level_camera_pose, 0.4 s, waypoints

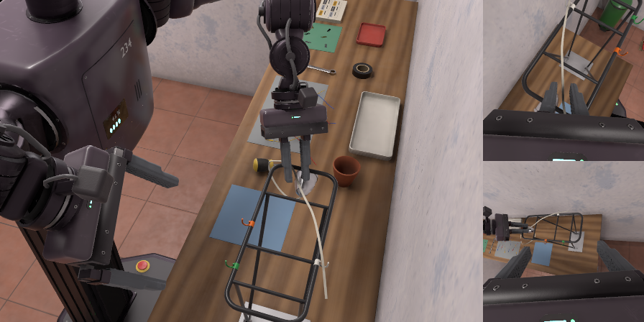R -95 456 322, 64 73 22, -7 34 -94, 110. L 98 653 582, 9 82 -57, -99 0 -15, 20. Camera 948, 0 73 69, 100 0 0
R476614331564573522493534406110 L524663396509582443401500485020

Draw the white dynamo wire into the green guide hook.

L526658391508582443401500487023
